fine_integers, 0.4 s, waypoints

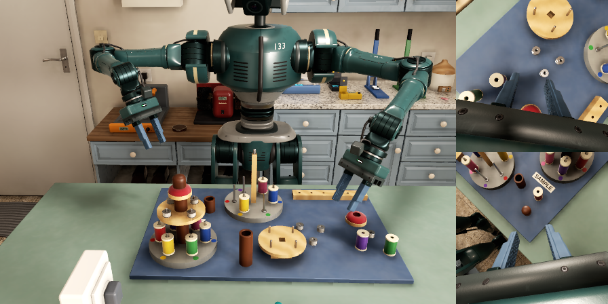R 382 -313 189, 27 39 -88, 82 -57 0, 45. L 575 197 112, 25 -43 -87, -86 -50 1, 43. Base. Camera 1435 -66 643, -91 -3 -42, -3 100 -1
38191,-31327,18950,-25215,-13112,-6335,4536,57455,19746,11205,24354,-13961,6422,4308,0,0,0

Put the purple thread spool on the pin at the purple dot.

38210,-31334,18968,-25213,-13114,-6338,4536,61919,25349,7931,24289,-14042,6421,4308,-5,-8,-2
